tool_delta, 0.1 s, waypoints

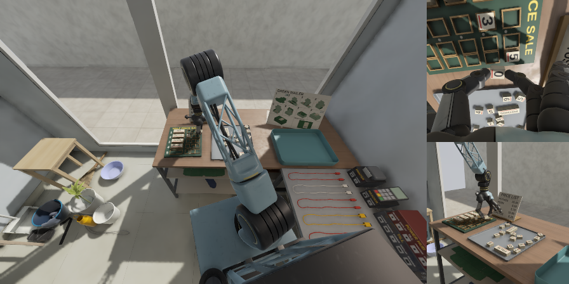R -104 831 786, 1 100 4, 12 -4 99, 29, tips 0 -28 176, 30 115 165, 0 24 178, -30 115 165. Camera 907, 0 78 62, 100 0 0

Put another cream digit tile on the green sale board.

R522486517501501485486t500502500i500504497m500496499r500500500
